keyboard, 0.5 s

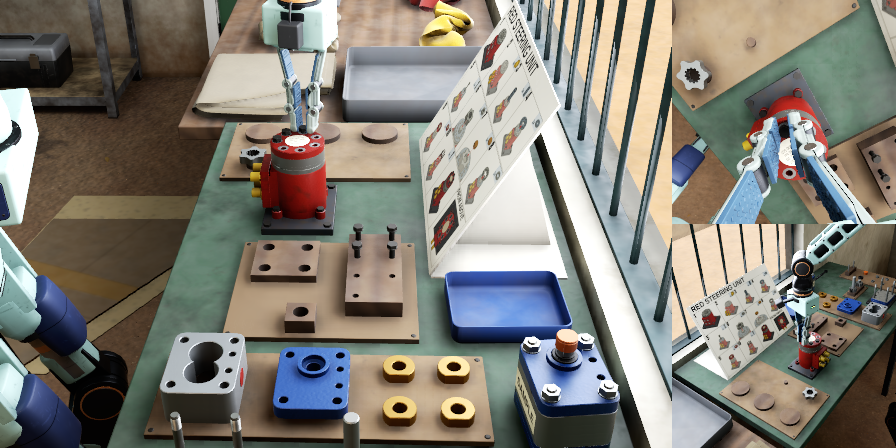R -61 559 1192, -1 100 0, 95 0 -31, 12. Base. Camera 1527, -1 53 85, 100 2 0

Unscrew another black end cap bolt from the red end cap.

> d4 s4 e44 z15
